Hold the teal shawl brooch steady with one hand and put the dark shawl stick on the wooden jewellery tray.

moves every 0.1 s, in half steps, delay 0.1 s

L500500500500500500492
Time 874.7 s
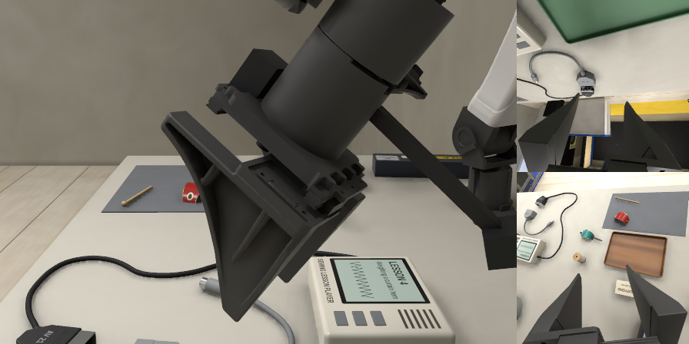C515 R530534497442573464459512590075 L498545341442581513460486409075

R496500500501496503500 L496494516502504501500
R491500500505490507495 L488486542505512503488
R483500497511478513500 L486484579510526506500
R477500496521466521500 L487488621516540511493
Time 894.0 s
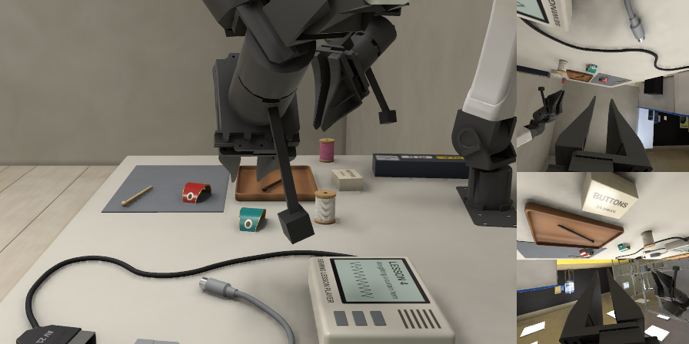C515 R524549504435558451562502421015 L494545413479556580403493479024

hold
hold
hold
hold
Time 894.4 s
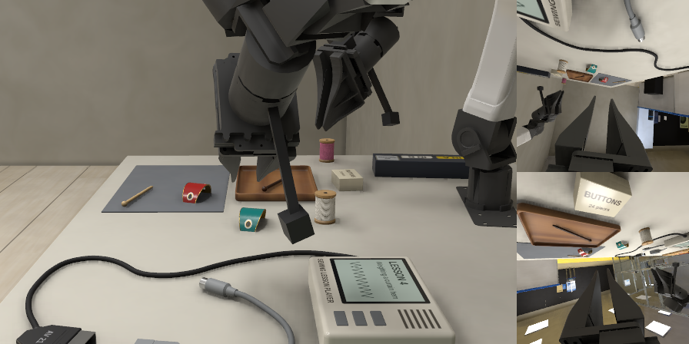C515 R524549503434556450561501421015 L495545413479556580403493479024

hold
hold
hold
hold
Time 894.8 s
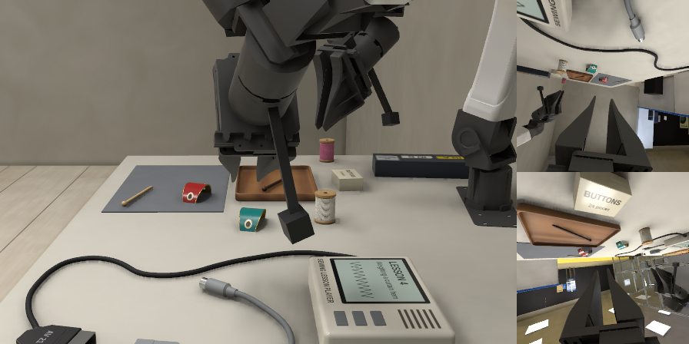C515 R524549503434556450561501421015 L495545413479556580403493479024

hold
hold
hold
hold
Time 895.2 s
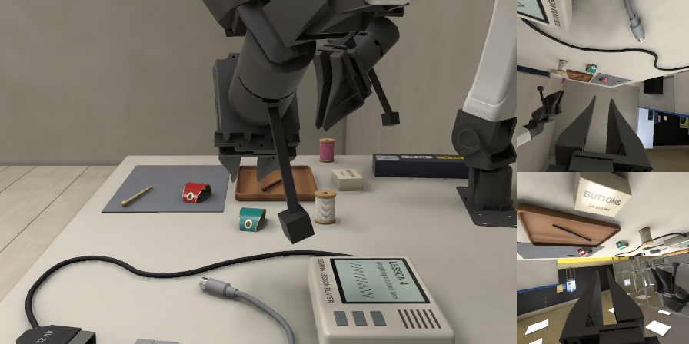C515 R524549503434556450561501421015 L495545413479556580403493479024

done
